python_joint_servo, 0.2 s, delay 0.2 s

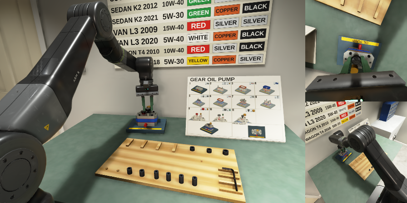R joints 0 61 46 0 73 160, 743 -59 120, 0 1 -100, -34 94 1, 28. Torso joints 529. Base. Camera -94 -308 410, 93 25 -28, 24 -97 -5
arm.servo_j([-0.007, 1.066, 0.809, 0.006, 1.268, 2.800])
arm.gripper.move(0.028)
torso.move(0.529)
base.move(0.000, 0.000, 0.000)

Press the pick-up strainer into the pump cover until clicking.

arm.servo_j([-0.005, 1.064, 0.803, 0.005, 1.278, 2.799])
arm.gripper.move(0.043)
